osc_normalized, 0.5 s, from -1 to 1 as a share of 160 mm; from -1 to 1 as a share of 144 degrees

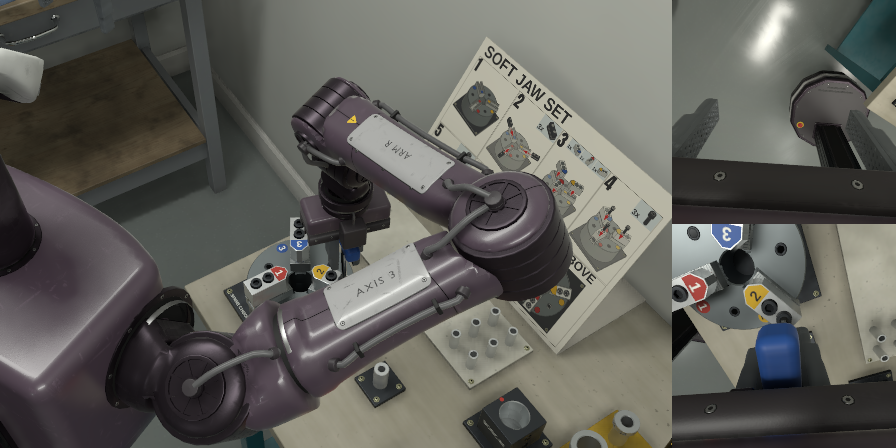R 418 -164 1043, 0 0 -100, 74 -68 0, 19. L 495 346 1214, 0 0 -100, 0 -100 0, 110. Base. Camera -191 -500 1973, 55 31 -78, 51 -86 1

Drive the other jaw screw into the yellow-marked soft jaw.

[-0.004, 0.003, 0.034, 0.000, -0.002, 0.000, 1.00, 0.000, -0.002, 0.001, 0.000, 0.000, 0.000, -1.00, 0.000, 0.000, 0.000]
